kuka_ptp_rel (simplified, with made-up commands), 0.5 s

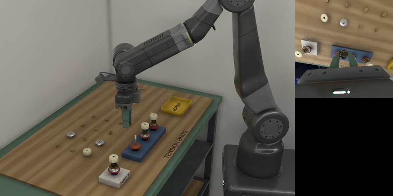R joints -12 26 92 0 63 -167, 502 30 116, -1 1 -100, -3 -100 -1, 27. Torso joints 412. Camera 285 1140 780, 12 -88 -46, -99 -14 0

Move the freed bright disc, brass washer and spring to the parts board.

PTP_REL {A1 9.16, A2 10.71, A3 -8.86, A4 0.25, A5 -1.87, A6 0.02}
GRIP(19.1)
